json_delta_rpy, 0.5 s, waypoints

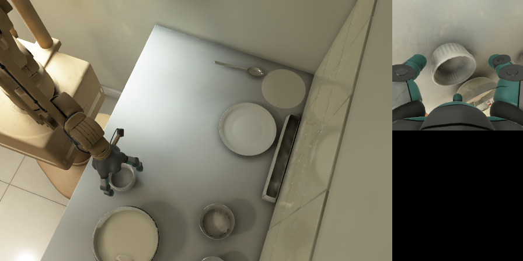R 433 -167 963, 35 -18 -92, 81 -43 39, 115, tips 0 -68 119, 59 34 120, -59 34 120. Camera 774 -389 2203, -12 34 -93, 94 35 1

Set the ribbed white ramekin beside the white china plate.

{"arm": {"position": {"x": 0.2, "y": 0.6, "z": -18.0}, "rotation": {"roll": 0.1, "pitch": 0.1, "yaw": 0.2}, "thumb": {"thumb_x": 0.0, "thumb_y": -0.5, "thumb_z": -0.2}, "index": {"index_x": 1.3, "index_y": 0.8, "index_z": -0.1}, "middle": {"middle_x": -0.2, "middle_y": 0.3, "middle_z": -0.1}}}
